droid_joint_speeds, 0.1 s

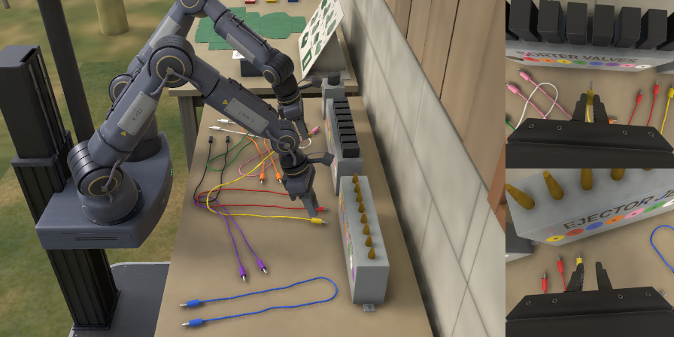R joints -28 47 -33 90 -4 31 21, 592 -179 875, 33 -7 -94, -22 -98 0, 22. L joints -7 41 11 89 -46 45 41, 584 111 920, 34 -1 -94, -3 -100 0, 12. Torso joints 481. Base. Camera 504 -1188 1741, -5 81 -59, 100 3 -4

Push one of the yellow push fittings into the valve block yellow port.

[-0.03, 0.13, 0.01, -0.06, 0.02, -0.04, 0.08, 0.80, 0.49, 0.06, 0.15, -0.03, -0.14, -0.11, -0.21, 1.00, -0.004, 0.000, 0.000, 0.00]
